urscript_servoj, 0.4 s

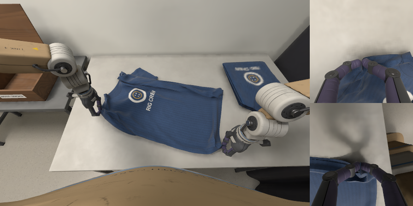R joints 88 46 -122 136 -66 -26 12, 225 -290 48, 1 0 -100, -96 30 -1, 0, tips 0 -8 144, 0 5 144. L joints 93 30 -123 92 -58 1 -28, 399 272 43, 0 0 -100, 100 1 0, 0, tips 0 9 144, 0 -8 144. Torso joints 545. Base. Head 0 57. Camera 89 -1 600, 54 0 -84, 0 -100 0
servoj([1.5395, 0.8041, -2.1370, 2.3661, -1.1474, -0.4481, 0.2054]) # right
rq_move(255) # right
set_thumb([0.000, -0.008, 0.144]) # right
set_index([0.000, 0.005, 0.144]) # right
servoj([1.6312, 0.5246, -2.1533, 1.6114, -1.0091, 0.0152, -0.4849]) # left
rq_move(255) # left
set_thumb([0.000, 0.009, 0.144]) # left
set_index([0.000, -0.008, 0.144]) # left
set_torso([0.545])
set_base([0.000, 0.000, 0.0000])
set_head([-0.0008, 1.0006])

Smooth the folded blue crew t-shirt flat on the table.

servoj([1.6723, 0.8636, -2.0860, 2.3685, -1.2062, -0.3257, 0.1313]) # right
set_thumb([0.000, 0.016, 0.129]) # right
set_index([0.000, -0.030, 0.118]) # right
servoj([1.7114, 0.5425, -2.1165, 1.6367, -1.0639, 0.0368, -0.4473]) # left
set_thumb([0.000, -0.017, 0.128]) # left
set_index([0.000, 0.027, 0.120]) # left
